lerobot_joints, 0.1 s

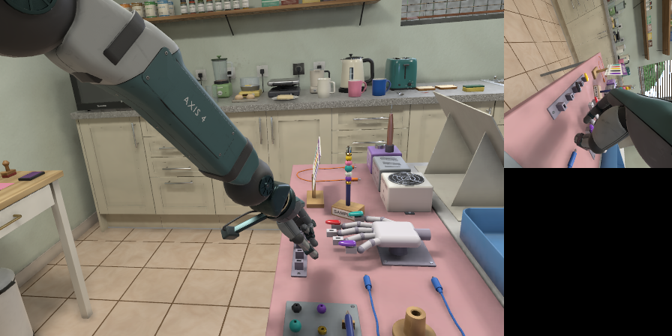R joints 35 53 87 -8 -43, 629 -408 76, 1 -50 -86, 100 -3 3, 12, tips 15 28 124, 16 66 126, 6 43 74. Torso joints 650. Base. Camera 10 -402 452, 93 15 -32, 14 -99 -7
{"j1.pos": 34.7, "j2.pos": 53.1, "j3.pos": 86.8, "j4.pos": -7.8, "j5.pos": -42.7, "grip.pos": 13, "thumb_x.pos": 15.1, "thumb_y.pos": 27.7, "thumb_z.pos": 124.0, "index_x.pos": 15.5, "index_y.pos": 66.5, "index_z.pos": 125.5, "middle_x.pos": 6.4, "middle_y.pos": 43.0, "middle_z.pos": 73.7, "t1.pos": 649.6, "forward.pos": 0.0, "left.pos": 0.0, "turn_left.pos": 0.0}

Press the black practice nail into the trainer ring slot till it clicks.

{"j1.pos": 33.7, "j2.pos": 52.0, "j3.pos": 92.4, "j4.pos": -12.1, "j5.pos": -42.5, "grip.pos": 12, "thumb_x.pos": 14.9, "thumb_y.pos": 27.6, "thumb_z.pos": 124.0, "index_x.pos": 15.5, "index_y.pos": 66.5, "index_z.pos": 125.0, "middle_x.pos": 6.3, "middle_y.pos": 43.1, "middle_z.pos": 73.7, "t1.pos": 649.6, "forward.pos": 0.0, "left.pos": 0.0, "turn_left.pos": 0.0}
